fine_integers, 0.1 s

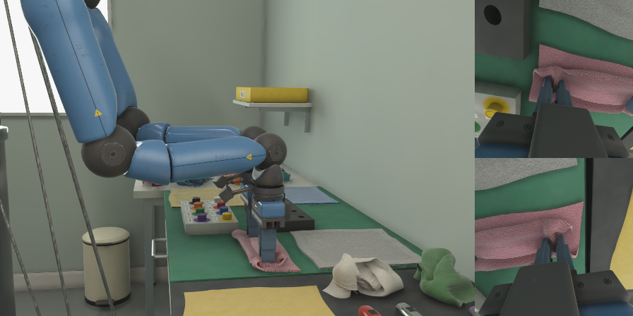R 489 -129 823, 0 0 -100, 0 -100 0, 14. L 496 34 823, 1 0 -100, 0 -100 0, 11. Base. Camera 246 -1070 1181, 18 97 -15, 98 -18 1
48913,-12947,82298,-31411,-5,-75,1352,49578,3403,82348,-31410,-77,-129,1114,0,0,0

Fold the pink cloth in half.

48941,-12668,82168,-31412,-6,-47,655,49665,3193,82218,-31470,-78,-26,551,3,12,3
